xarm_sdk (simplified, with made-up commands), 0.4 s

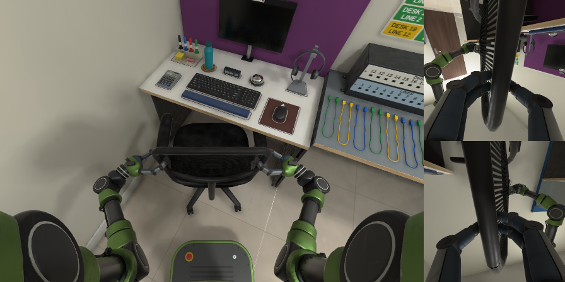R 475 -205 864, 18 98 2, -97 18 -14, 14, tips 0 -21 144, 12 11 146, -12 11 145. L 475 209 864, 18 -98 3, 97 18 14, 15, tips 0 22 144, 12 -11 146, -12 -10 146. Base. Head 0 57. Camera 103 1 1599, 54 0 -84, 0 -100 0
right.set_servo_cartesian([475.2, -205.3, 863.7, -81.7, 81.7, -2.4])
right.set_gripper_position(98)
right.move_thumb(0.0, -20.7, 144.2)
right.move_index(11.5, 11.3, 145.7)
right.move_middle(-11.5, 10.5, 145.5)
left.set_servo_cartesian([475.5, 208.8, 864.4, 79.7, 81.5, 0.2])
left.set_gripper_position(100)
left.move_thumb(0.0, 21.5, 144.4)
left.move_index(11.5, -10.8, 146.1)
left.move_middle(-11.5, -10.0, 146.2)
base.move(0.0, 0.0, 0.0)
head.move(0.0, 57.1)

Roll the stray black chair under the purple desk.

right.set_servo_cartesian([475.4, -205.4, 863.3, -80.9, 81.6, -2.2])
right.set_gripper_position(3)
right.move_thumb(0.0, -1.8, 136.7)
right.move_index(11.5, -7.7, 137.2)
right.move_middle(-11.5, -6.3, 137.6)
left.set_servo_cartesian([475.4, 208.8, 863.9, 79.6, 81.6, 0.9])
left.set_gripper_position(0)
left.move_thumb(0.0, 3.0, 137.3)
left.move_index(11.5, 8.6, 137.2)
left.move_middle(-11.5, 8.4, 138.3)
base.move(54.8, 33.4, -2.5)
head.move(0.1, 57.0)
